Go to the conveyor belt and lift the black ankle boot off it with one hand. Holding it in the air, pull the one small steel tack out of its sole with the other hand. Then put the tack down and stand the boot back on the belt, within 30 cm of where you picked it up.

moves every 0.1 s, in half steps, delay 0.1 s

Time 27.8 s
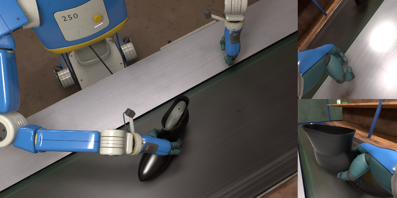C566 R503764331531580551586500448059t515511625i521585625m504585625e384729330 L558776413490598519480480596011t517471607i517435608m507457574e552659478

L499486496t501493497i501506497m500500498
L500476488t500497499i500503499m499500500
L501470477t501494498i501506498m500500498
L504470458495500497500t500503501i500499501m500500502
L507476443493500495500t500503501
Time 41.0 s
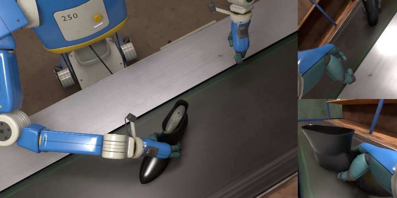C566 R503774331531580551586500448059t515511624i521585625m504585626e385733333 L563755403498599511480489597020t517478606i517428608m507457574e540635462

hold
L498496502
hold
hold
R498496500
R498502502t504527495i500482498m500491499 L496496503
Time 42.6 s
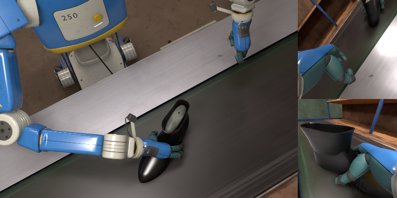C566 R503774331531580551586500448088t515495624i521599625m504598625e385734333 L563755403498599510480489597020t517478606i517428608m507457574e540635461

R492478491
R489466488e493478487
R486452482
R483440477
R480430471
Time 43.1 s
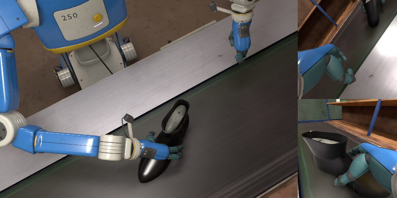C566 R501765327531580551586500448091t515494624i521600625m504600626e383728330 L563755403498599510480489597020t517478606i517428608m507457574e540635461

R478424470
R477418468
R479414469
R480420471
R483430477
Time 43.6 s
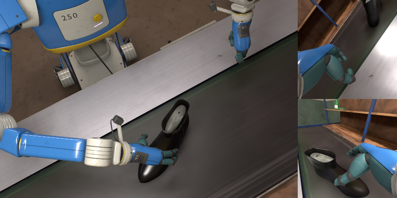C566 R496745319531580551586500448091t515494624i521600625m504600626e379719326 L563755403498599510480489597020t517478606i517428608m507457574e540635461

R486448482
R491464487
R495482495
hold
hold
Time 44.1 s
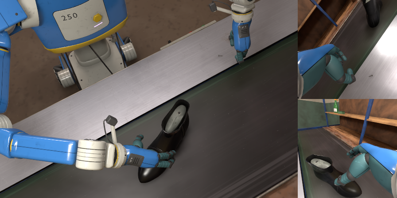C566 R494738316531580551586500448091t515494624i521600625m504600626e379715325 L563755403498599510480489597020t517478606i517428608m507457574e540635461

hold
hold
hold
R498498498
hold
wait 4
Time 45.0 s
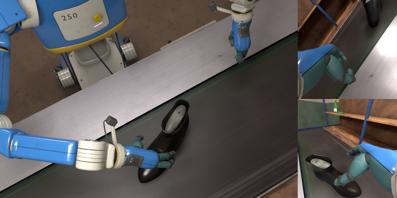C566 R494738316531580551586500448091t515494624i521600625m504600626e379715325 L563755403498599510480489597020t517478606i517428608m507457574e540635461

hold
hold
hold
hold
hold
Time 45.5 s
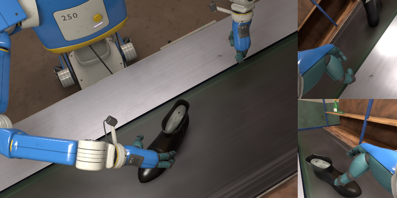C566 R494738316531580551586500448091t515494624i521600625m504600626e379715325 L563755403498599510480489597020t517478606i517428608m507457574e540635461

done
